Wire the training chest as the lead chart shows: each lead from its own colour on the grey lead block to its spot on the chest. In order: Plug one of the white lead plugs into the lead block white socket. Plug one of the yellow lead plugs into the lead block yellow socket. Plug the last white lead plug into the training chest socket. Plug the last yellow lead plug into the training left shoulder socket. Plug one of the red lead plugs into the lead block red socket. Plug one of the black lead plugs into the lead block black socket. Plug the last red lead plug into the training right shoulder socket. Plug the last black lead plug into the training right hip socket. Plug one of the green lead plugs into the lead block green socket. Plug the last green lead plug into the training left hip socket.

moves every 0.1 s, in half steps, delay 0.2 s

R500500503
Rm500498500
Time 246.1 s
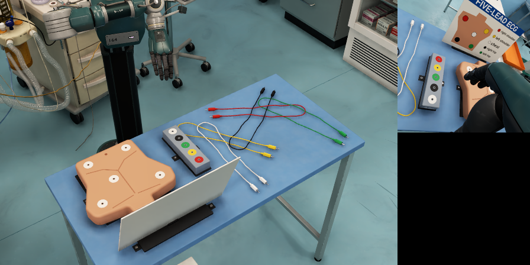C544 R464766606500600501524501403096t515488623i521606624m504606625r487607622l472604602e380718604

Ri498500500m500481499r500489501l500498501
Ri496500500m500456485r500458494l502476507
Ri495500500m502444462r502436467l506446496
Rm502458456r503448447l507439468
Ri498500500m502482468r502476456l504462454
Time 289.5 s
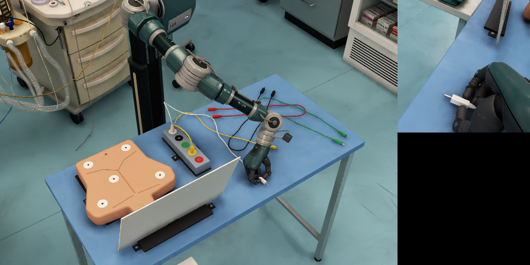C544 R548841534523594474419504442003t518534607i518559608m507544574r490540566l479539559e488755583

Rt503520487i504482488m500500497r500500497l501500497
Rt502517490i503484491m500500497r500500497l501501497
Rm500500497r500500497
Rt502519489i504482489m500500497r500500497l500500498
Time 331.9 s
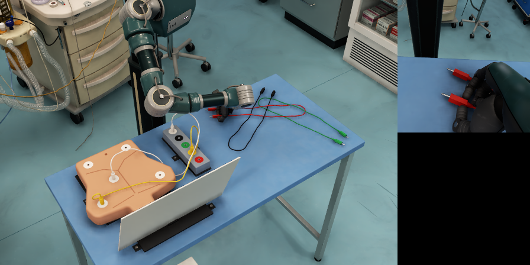C544 R512841619466594491489505599003t518534607i518559608m507543575r490540566l478539559e458783580

Rt503521486i504480486m500500497
Rt502518489i504483489m500500497r500500497l501501497
Rt501516492i503485493m500500497r500500497l501501497
Rt502518490i504483490m500500497
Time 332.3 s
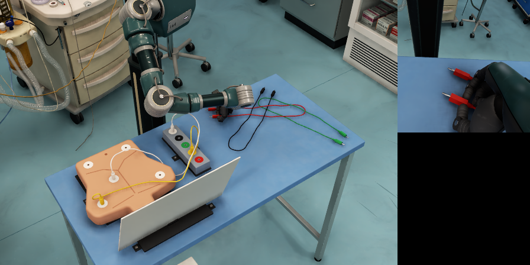C544 R512841619466594491489505599000t518535605i519558606m507543572r490540563l479539557e458783580

Rt502520488i504481488m500500497r500500497l500500498
Rt502521486i504480486m500500497r500500497l500500498
Rm500500497l500500498
Rt502521487i504480486m500500497r500501498l500501498
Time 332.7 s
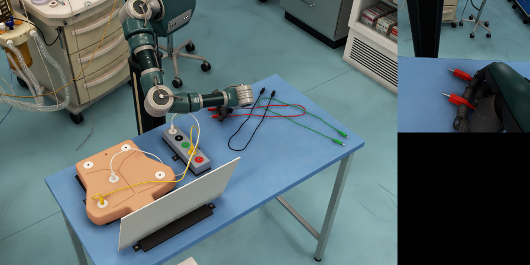C544 R512841619466594491489505599000t518536605i519558607m507543568r490540560l479540554e458783580

Rm500500497
hold
Rm500501498r499501499l500501499
hold
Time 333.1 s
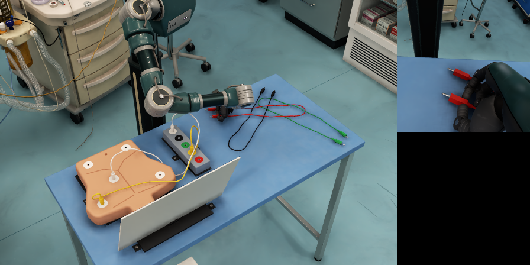C544 R512841619466594491489505599000t518536606i519558607m507544564r490541558l479541552e458783580

hold
R499494502m500501500r500501499
R499482502500500500500
R498456499501498498500t503519488i504481487r500501499
R497428498500494497500t502515491i503484489m500500499r500501499l500501499
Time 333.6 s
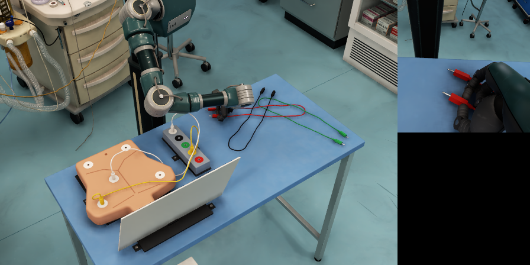C544 R512840619466594491489505599000t518536606i519558607m507545563r490542556l478542551e458783580

R494402491502484491500t501510495i502488493m500501498r500501498
R490388483502472487500t501508496i502490494m500500499r500501499e498442466
R489390472504460481500t501510494i503488492e498416456
R485404467508452479500t501513493i503486491e494410458
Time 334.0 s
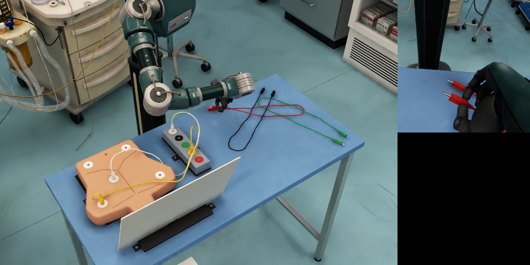C544 R511824617471595490481505598001t518536606i518558607m507546561r490543555l478542550e457778576

R485422464511448478500t502516491i504484489m500500501l500499501e488420466
R486434462513448480500t502518489i504482487r500500501e481426471
R487444463514448481500t502517490i504483488e481426476
R486452462516450482500t501513493i503486491e475430479
